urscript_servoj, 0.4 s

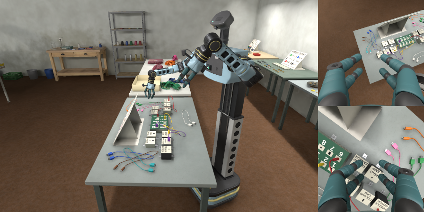R joints 9 55 -10 83 58 -75 79, 472 -470 185, 20 4 -98, 20 -98 0, 34, tips 19 -25 131, 19 25 131, -19 25 131, -19 -25 131. L joints 86 57 -46 71 -88 99 -119, 574 361 594, 39 -40 -83, -71 -70 0, 40, tips 19 28 131, 19 -28 131, -19 -28 131, -19 28 131. Torso joints 902. Base. Camera 1025 1151 888, -34 -84 -43, -92 38 -2
servoj([0.1534, 0.9570, -0.1744, 1.4544, 1.0081, -1.3111, 1.3720]) # right
rq_move(178) # right
set_thumb([0.019, -0.025, 0.131]) # right
set_index([0.019, 0.025, 0.131]) # right
set_middle([-0.019, 0.025, 0.131]) # right
set_ring([-0.019, -0.025, 0.131]) # right
servoj([1.5083, 0.9924, -0.8011, 1.2465, -1.5291, 1.7297, -2.0819]) # left
rq_move(163) # left
set_thumb([0.019, 0.028, 0.131]) # left
set_index([0.019, -0.028, 0.131]) # left
set_middle([-0.019, -0.028, 0.131]) # left
set_ring([-0.019, 0.028, 0.131]) # left
set_torso([0.902])
set_base([0.000, 0.000, 0.0000])

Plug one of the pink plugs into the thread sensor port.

servoj([0.1595, 0.9539, -0.1760, 1.4395, 1.0108, -1.3083, 1.3607]) # right
rq_move(179) # right
servoj([1.5108, 0.9869, -0.8033, 1.2507, -1.5323, 1.7296, -2.0737]) # left
set_base([0.002, -0.011, 0.0000])
